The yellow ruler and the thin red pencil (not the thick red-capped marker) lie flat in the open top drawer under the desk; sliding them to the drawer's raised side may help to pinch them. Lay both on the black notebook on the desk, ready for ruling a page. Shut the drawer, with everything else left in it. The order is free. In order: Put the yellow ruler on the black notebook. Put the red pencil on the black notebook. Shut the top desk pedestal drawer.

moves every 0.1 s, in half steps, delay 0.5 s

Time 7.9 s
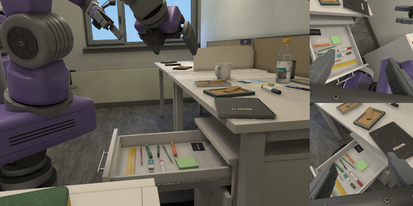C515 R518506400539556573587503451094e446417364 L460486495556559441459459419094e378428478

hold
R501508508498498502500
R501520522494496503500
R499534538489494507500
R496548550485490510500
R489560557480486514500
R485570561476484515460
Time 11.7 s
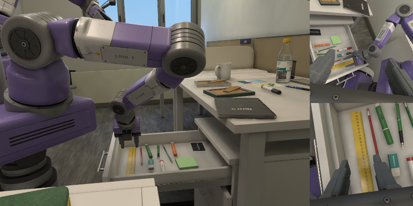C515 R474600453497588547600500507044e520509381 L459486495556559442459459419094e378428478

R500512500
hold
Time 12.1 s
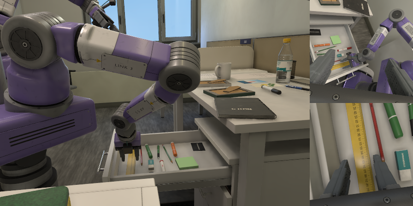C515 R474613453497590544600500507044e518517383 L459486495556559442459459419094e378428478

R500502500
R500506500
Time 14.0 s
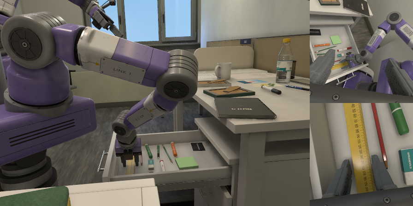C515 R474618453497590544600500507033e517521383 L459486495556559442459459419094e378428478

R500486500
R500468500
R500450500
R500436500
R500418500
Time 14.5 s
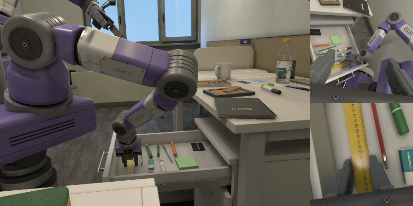C515 R474618453497590544600500507033e517521383 L459486495556559442459459419094e378428478

R504404498
R523404493
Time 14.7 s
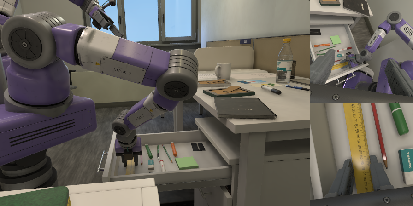C515 R474616453497590544600500507033e518518383 L460486495556559442459459419094e378428478

R544410485502500500500
R563418481506502501500
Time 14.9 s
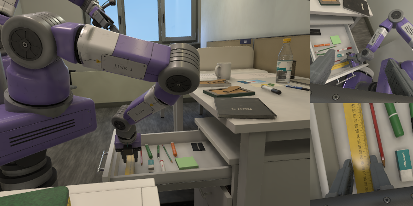C515 R474610453497590544600500507033e519512383 L459486495556559441459459419094e378428478

R571424478508502501500
R575426479508502499500
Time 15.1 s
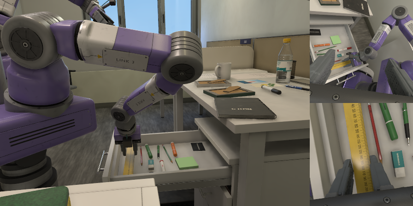C515 R474603453497590544600500507033e520508384 L460486495556559441459459419094e378428478

R577430477510504499500
R580434475510504499500
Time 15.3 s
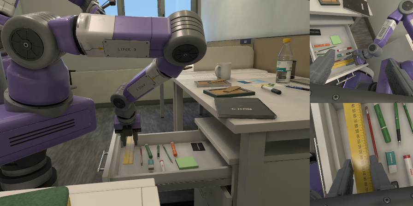C515 R477590452497590544600500507033e520490380 L459486495556559441459459419094e378428478

R582438474508504501500
R586442474506506501500
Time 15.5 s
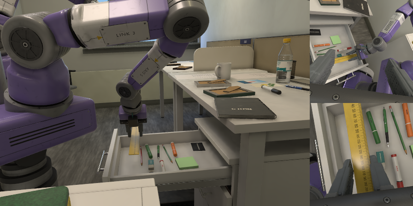C515 R485581449497589546600500506033e518477374 L459486495556559441459459419094e378428478

R585444476504506500500
R588446474502508500500
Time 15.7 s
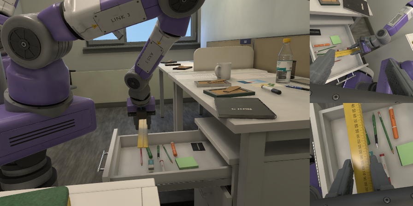C515 R491575448498588548600499506033e516471371 L459486495556559441459459419094e378428478

R590446473502508500500
R590450471498508502500
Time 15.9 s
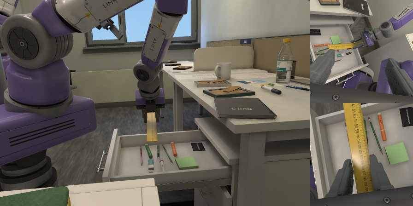C515 R502566444499585552600499504033e508455366 L460486495556559441459459419094e378428478

R592454469496510502500
R595458467494512501500
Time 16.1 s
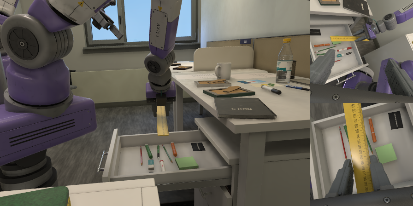C515 R511559441500584554600499501033e502447368 L459486495556559441459459419094e378428478

R595464465492512501500
R597468467490510501500
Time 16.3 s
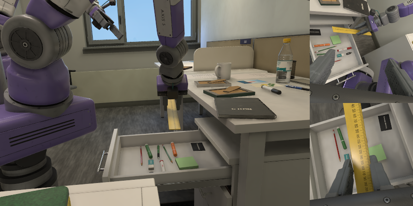C515 R521553438501584555600499498033e498440372 L459486495556559441459459419094e378428478

R597472467490510501500
R599480466492510501500
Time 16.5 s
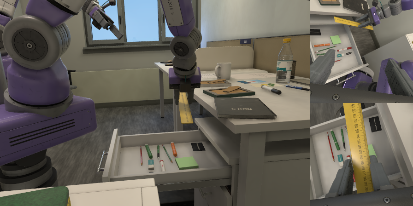C515 R528549436502584554600500496033e496439373 L459486495556559442459459419094e378428478

R597492465492510501500
R582512472494506499500
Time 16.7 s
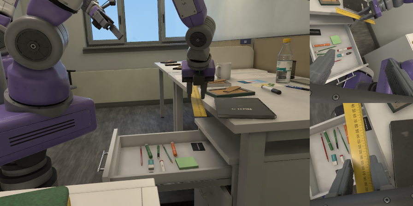C515 R541543431504586552600500491033e495437376 L459486495556559442459459419094e378428478

R563530479
R540538489500502498500
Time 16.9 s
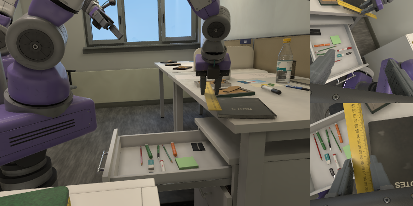C515 R552540428506588548599501487033e497439379 L459486495556559442459459419094e378428478

R519536494
R506526499
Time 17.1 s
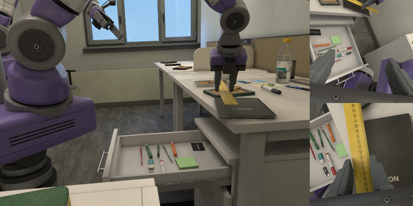C515 R562538424507589545599501483033e501443381 L459486495556559442459459419094e378428478

R502514500
hold
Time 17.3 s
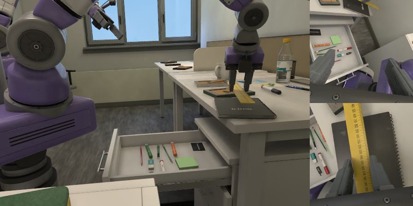C515 R569539422507590543598501482033e503446381 L460486495556559442459459419094e378428478

hold
hold
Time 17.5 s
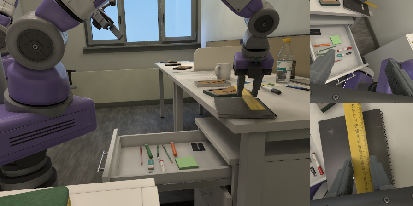C515 R574544420508590543598500481033e508452382 L460486495556559442459459419094e378428478

R498502500
R500506500
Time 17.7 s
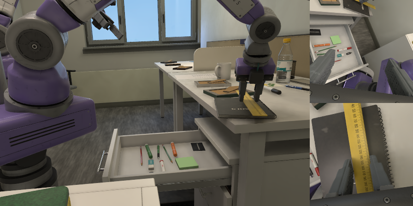C515 R575547420508590543598500481033e508453382 L459486495556559442459459419094e378428478

R500510500
R500512500
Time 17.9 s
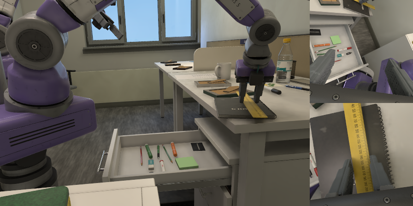C515 R575547420508590543598500481033e508453382 L459486495556559442459459419094e378428478

R500512500
R500512500
R500512500
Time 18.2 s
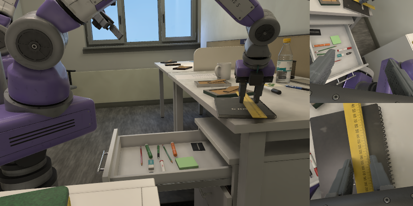C515 R574547420508590543598500481033e508453382 L459486495556559442459459419094e378428478

R500500500
hold
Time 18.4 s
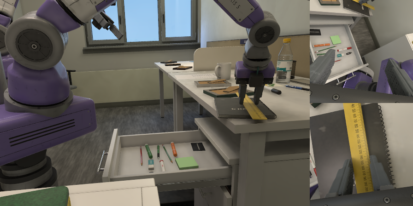C515 R575548420508590543598500481033e509454382 L459486495556559442459459419094e378428478

hold
hold
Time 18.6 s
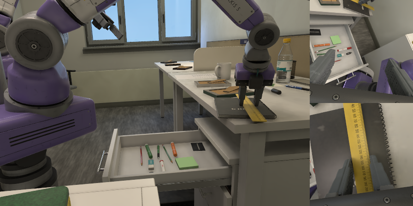C515 R575550420508590543598500481033e509455382 L459486495556559442459459419094e378428478

hold
hold
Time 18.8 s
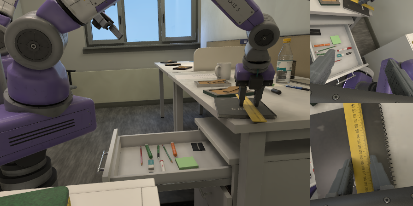C515 R575550420508590543598500481033e509455382 L459486495556559442459459419094e378428478

R500500500500500500511
hold
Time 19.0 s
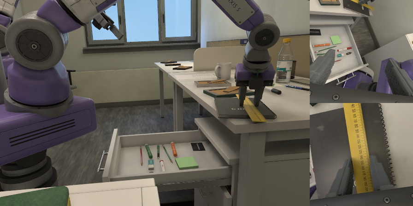C515 R575550420508590543598500481033e509455382 L460486495556559442459459419094e378428478

hold
hold
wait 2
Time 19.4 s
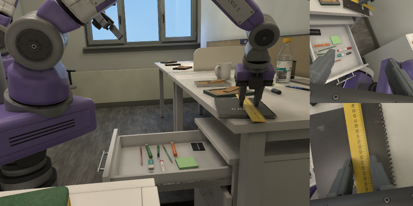C515 R575550420508590543598500481033e509455382 L459486495556559442459459419094e378428478

R498484502
R494468503
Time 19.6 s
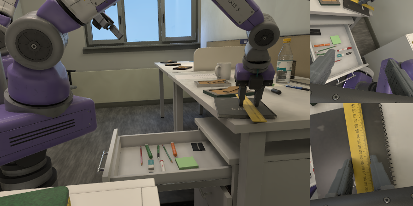C515 R575550420508590543598500481044e509455382 L459486495556559442459459419094e378428478

R476458513
R457458525
R435472541
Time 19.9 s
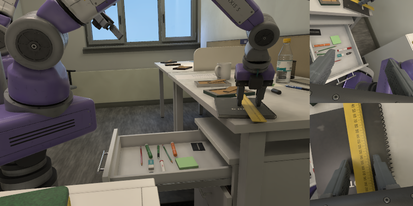C515 R575550420508590543598500481044e509455382 L459486495556559442459459419094e378428478

R417490551500498500500
R409508556500494500500
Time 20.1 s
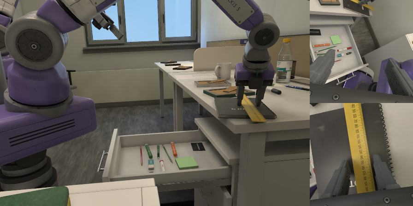C515 R574547420508590543598500481044e508452382 L460486495556559442459459419094e378428478

R407518555500492500478
R407528555500492500500
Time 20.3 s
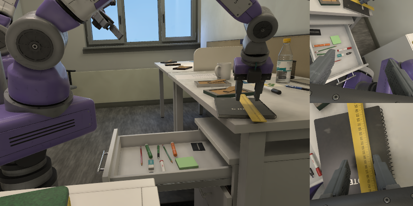C515 R571543422508590543598500481044e504447382 L460486495556559442459459419094e378428478

R407532555500492500500
R409538554500490500500
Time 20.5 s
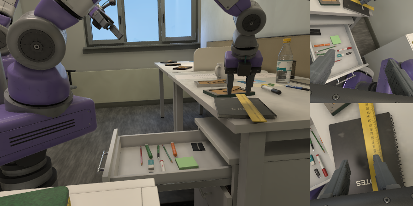C515 R563540427509590543598500481044e500442383 L459486495556559441459459419094e378428478

R411544552500490500500
R413550550500490500500
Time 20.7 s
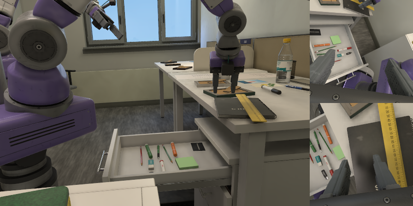C515 R553542433508590543599500484044e497439384 L459486495556559441459459419094e378428478

R415554550502490500500
R418558549504490500500
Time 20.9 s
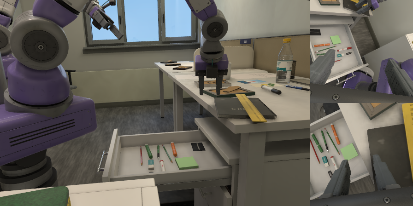C515 R545544437507590544599499486037e496438385 L459486495556559441459459419094e378428478

R422562545504490500500
R424566545506490501500
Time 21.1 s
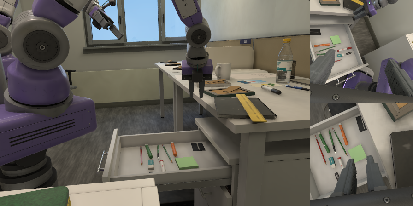C515 R533549445505590544600499490022e496438388 L459486495556559441459459419094e378428478

R426570544506490501500
R429574542506490501500e547592526
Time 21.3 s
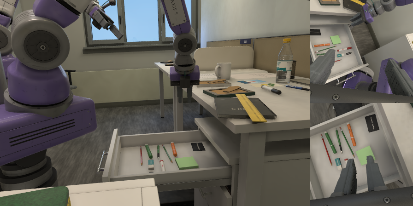C515 R526553449504590544600499493022e496439389 L459486495556559442459459419094e378428478

R433578540506492501500e541598531
R437582539506492501500e535608530
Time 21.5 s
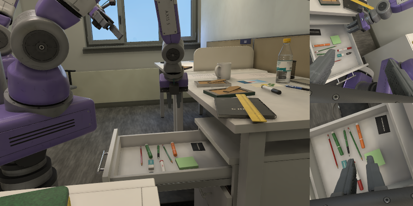C515 R514562455502589545600499498022e503447392 L459486495556559442459459419094e378428478

R439586535506492503500e527612529
R446586530506494501500e517610528
